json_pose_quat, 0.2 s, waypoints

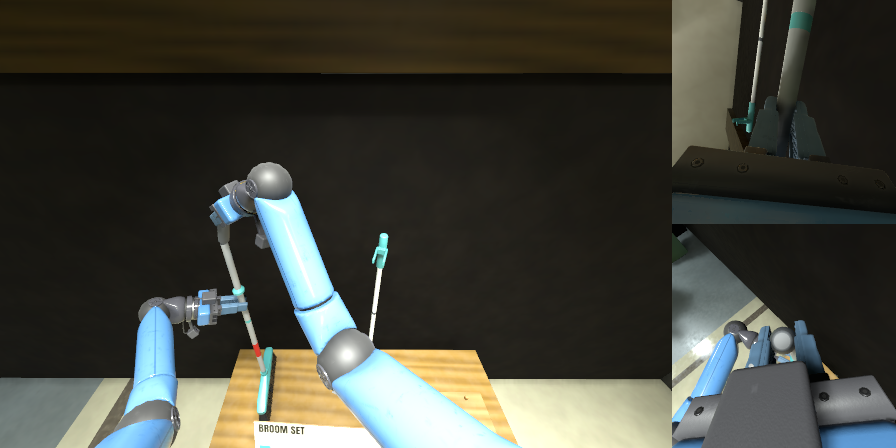R 627 264 894, 47 67 -58, 82 -57 1, 25. L 647 292 559, 37 -88 -31, 92 39 0, 17. Base. Head 0 34. Camera 119 1 1221, 82 0 -57, 0 -100 0
{"right": {"position": [0.627, 0.264, 0.894], "rotation": [0.210, -0.787, -0.413, -0.407], "gripper": 0.025}, "left": {"position": [0.647, 0.292, 0.559], "rotation": [0.491, 0.446, 0.674, -0.324], "gripper": 0.017}, "base": [0.000, 0.000, 0.000], "head": [0.002, 0.601]}

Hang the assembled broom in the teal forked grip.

{"right": {"position": [0.627, 0.265, 0.888], "rotation": [0.210, -0.791, -0.409, -0.404], "gripper": 0.000}, "left": {"position": [0.647, 0.292, 0.560], "rotation": [0.492, 0.446, 0.674, -0.324], "gripper": 0.000}, "head": [0.005, 0.602]}
